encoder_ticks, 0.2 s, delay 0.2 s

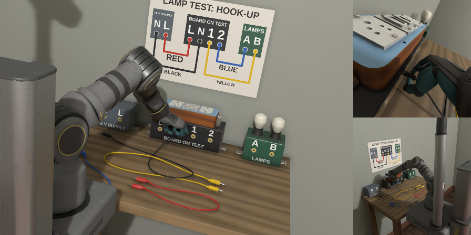R joints 27 62 39 73 91 -60 -37, 645 -118 33, 41 2 -91, -1 -100 -3, 6, tips 15 25 90, 15 50 92, 5 38 53. Torso joints 520. Base. Camera -638 -376 596, 92 19 -35, 25 -96 13
2353,2752,2491,2881,3087,1365,1627,6,15,25,90,15,50,92,5,38,53,520,0,0,2048

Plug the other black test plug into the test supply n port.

2381,2707,2515,2928,3097,1353,1624,14,14,20,90,14,58,91,5,36,61,520,0,0,2048
